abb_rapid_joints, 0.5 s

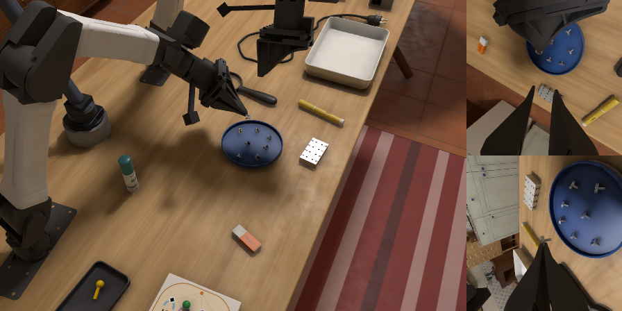R joints 70 26 99 16 131 -57, 351 88 96, 78 22 -59, -54 -26 -80, 2. L joints 14 16 78 74 67 14, 377 142 175, 10 -43 -90, 7 90 -42, 23. Camera 540 -538 732, -20 61 -77, 95 32 0
T_ROB_R: MoveAbsJ [69.8,26.3,98.6,16.4,130.8,-56.9], vmax, fine, tool0;
T_ROB_R: g_MoveTo 2.2;
T_ROB_L: MoveAbsJ [14.0,15.6,77.8,74.2,66.9,14.0], vmax, fine, tool0;
T_ROB_L: g_MoveTo 23.2;

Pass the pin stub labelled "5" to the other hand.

T_ROB_R: MoveAbsJ [69.9,25.4,104.8,-1.5,132.8,-71.3], vmax, fine, tool0;
T_ROB_R: g_MoveTo 0.0;
T_ROB_L: MoveAbsJ [17.3,17.5,77.5,73.6,67.0,12.7], vmax, fine, tool0;
